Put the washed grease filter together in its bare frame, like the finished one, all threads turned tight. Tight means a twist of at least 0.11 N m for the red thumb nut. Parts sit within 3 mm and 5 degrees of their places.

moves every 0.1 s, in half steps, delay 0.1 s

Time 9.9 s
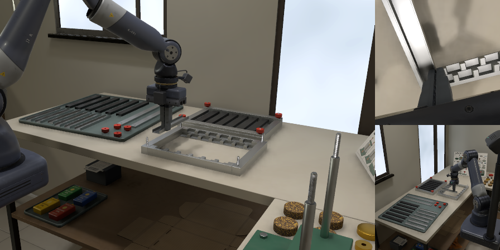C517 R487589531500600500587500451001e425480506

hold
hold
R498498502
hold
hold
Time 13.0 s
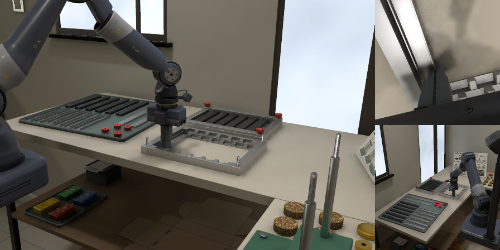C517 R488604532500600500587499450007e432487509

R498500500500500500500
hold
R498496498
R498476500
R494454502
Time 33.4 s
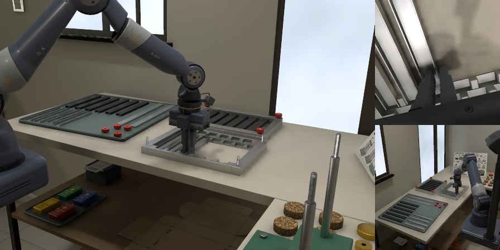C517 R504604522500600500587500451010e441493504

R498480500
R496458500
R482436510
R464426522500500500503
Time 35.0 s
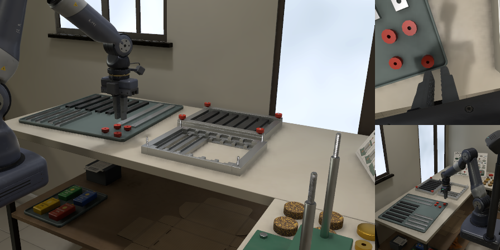C517 R442588557501600500589499455013e401471512

R405498553
R405500553500498502500
R405500555
R405500555
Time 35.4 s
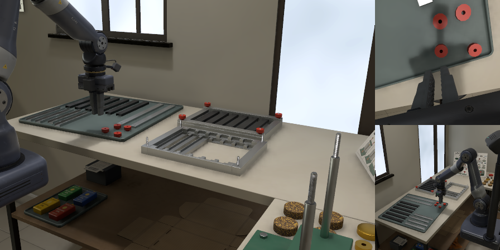C517 R421588568500600499590499456013e393470515

R405498553502498500500
R407498553
R409502553
R415506549500498502500
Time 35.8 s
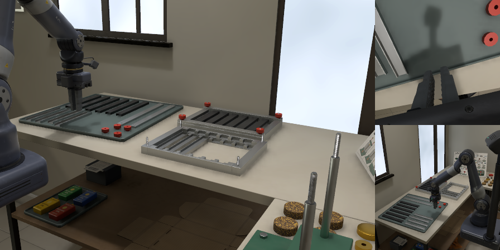C517 R401588580501600500590499457013e386471520

R436510537
R458516526
R480512512
hold
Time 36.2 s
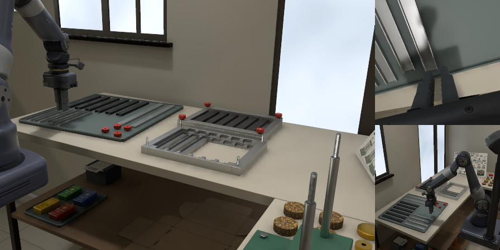C517 R393591584500600499590500457013e382473525

hold
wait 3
R502500498
hold
R502500498
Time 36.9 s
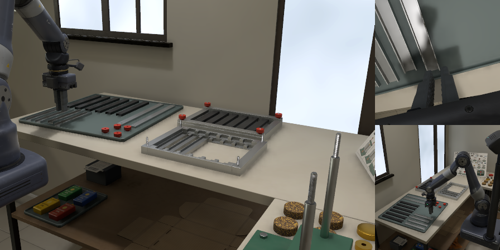C517 R393591584500600500590500457013e383473525

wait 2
R508522514
R514546528
R512558522
R506552508
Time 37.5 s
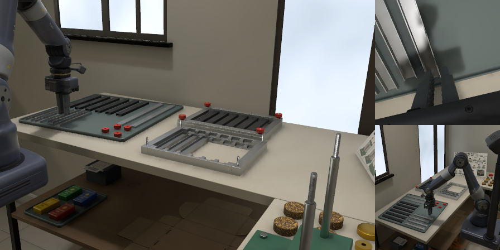C517 R395599588500600499590500457013e385477533

R502534500
R502514500
R500504498
R500500498
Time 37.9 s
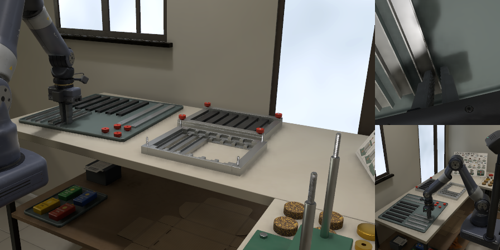C517 R395604589500600500590500457013e385480537

hold
R502498498502500500487
hold
R500498498500500500500
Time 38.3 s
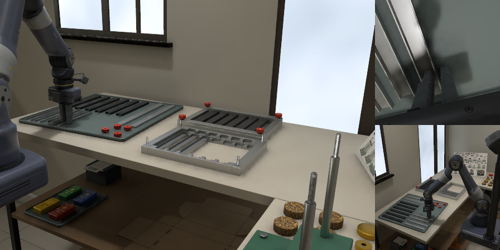C517 R395604589500600500590500457013e385479536

hold
hold
hold
hold
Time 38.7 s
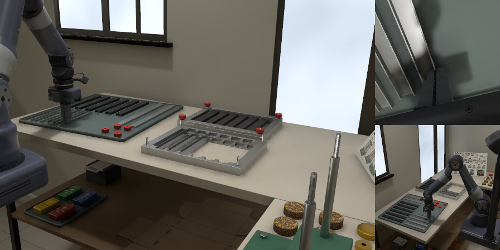C517 R395604589500600500590500457001e385479536

hold
R502476498
R508452494
R526432482
R546428470
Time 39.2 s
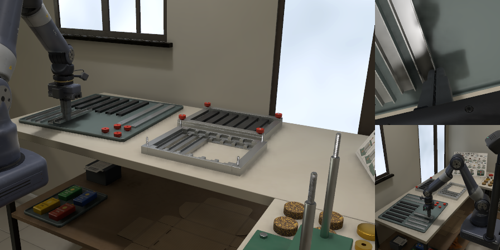C517 R398595587500600500590500457001e385476530

R568448457500502500500
R585474445
R593490439
R595496441
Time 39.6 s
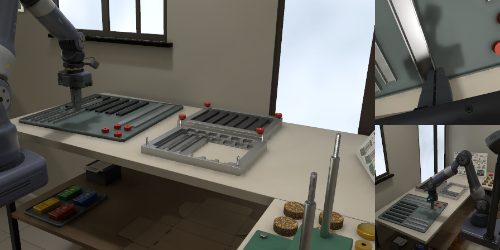C517 R415588577500600500590500456001e390472520

R595500441500502500500
R595500441
R595500439
R595500439500502498500
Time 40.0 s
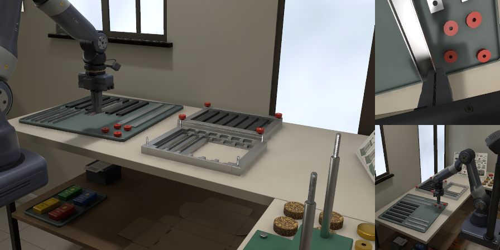C517 R433588566499600501590501456001e398471515

R595500441
R597500441498502500500
R597500441498502500500
R595500441500502498500
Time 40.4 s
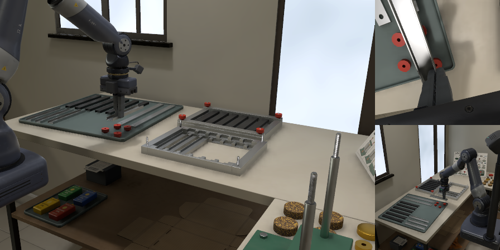C517 R456588552499600500589501454001e408473512

R593500441500502498500
R597500441
R597500441500502500500
R595500441
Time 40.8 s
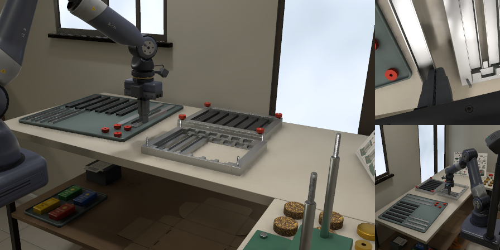C517 R477588539499600500588501453001e418477508

R595498441500502498500
R593498441
R593500441498502498500
R593506443
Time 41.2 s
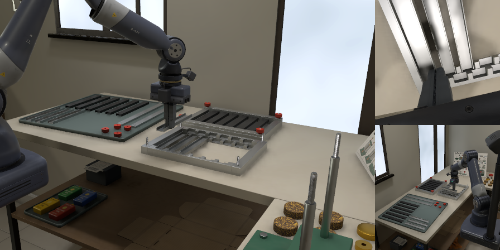C517 R495588528500600500588501452001e430484504

R585520447500502500500
R568534455
R544542472
R518538488
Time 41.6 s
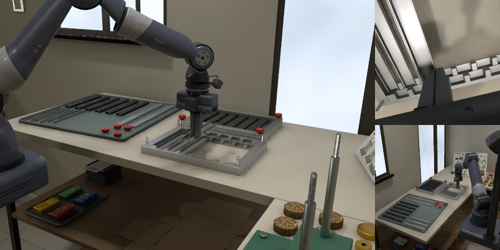C517 R512593518499600500587501451001e442494501

R504522498
hold
R498498500
hold
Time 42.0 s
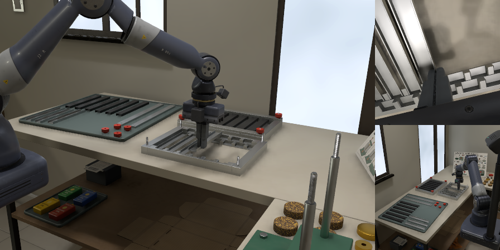C517 R514597517500600500587500451001e443495501

hold
hold
R496498500
R496498502
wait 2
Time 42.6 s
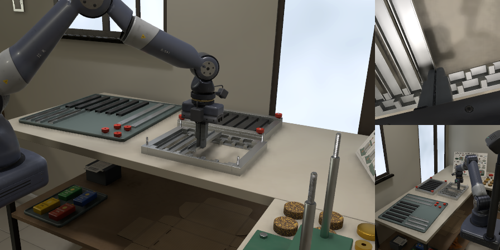C517 R513597517500600500587500451001e443495501

hold
R498500500
R498504500
R498508500
R500510500
R500510498
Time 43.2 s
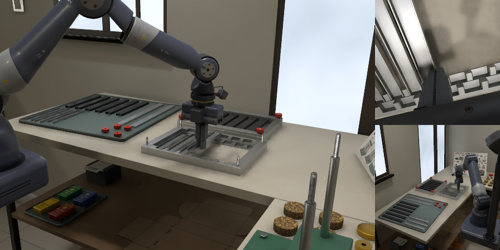C517 R513599518500600500587500451001e444496501

R498510498
R498510500
R498510500
R498510500
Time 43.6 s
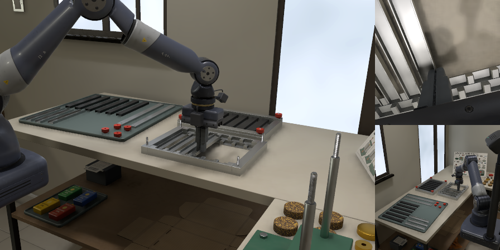C517 R513602518500600500587500451001e445497502

R498510500
R498510500
R498508500
R498504498
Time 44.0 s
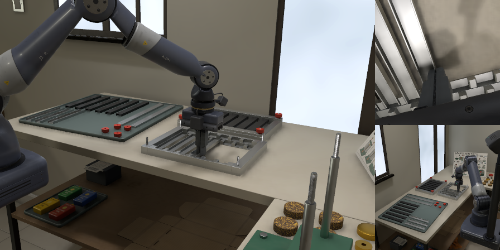C517 R513604518500600500587500451001e445498502

hold
hold
hold
R498500500500500500510
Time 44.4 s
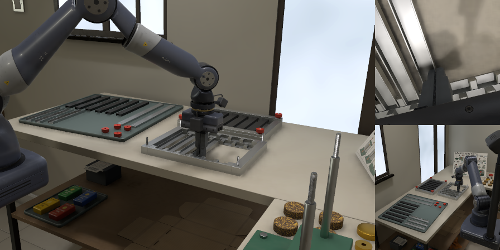C517 R513604517500600500587500451001e445498502

R498500500500500500509
hold
hold
R498488500
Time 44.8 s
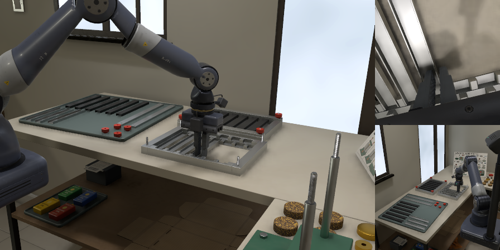C517 R513604517500600500587500451010e445498502

R498466500
R490444506
R472428516
R448432529500500500503
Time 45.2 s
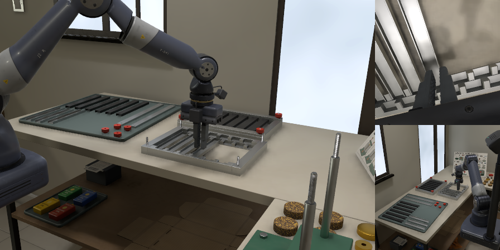C517 R511594519500600500587500451010e440492502

R426452543
R413476551500498500500
R407490553
R405498555
